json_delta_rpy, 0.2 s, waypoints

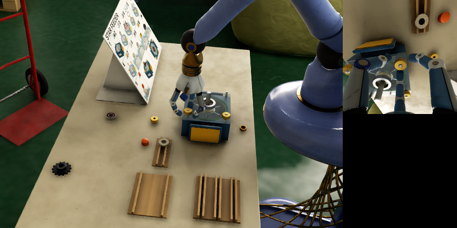R 459 141 98, -1 0 -100, 89 -45 0, 40, tips 0 -28 147, 25 15 146, -24 14 146. Base. Camera 187 1270 980, 22 -76 -61, -95 -31 4

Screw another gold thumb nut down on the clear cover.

{"arm": {"position": {"x": 0.2, "y": -1.1, "z": 0.8}, "rotation": {"roll": 0.4, "pitch": -0.4, "yaw": 31.0}, "thumb": {"thumb_x": 0.0, "thumb_y": 0.2, "thumb_z": -0.5}, "index": {"index_x": -0.2, "index_y": -0.8, "index_z": -0.7}, "middle": {"middle_x": -0.3, "middle_y": 0.2, "middle_z": 0.1}}}
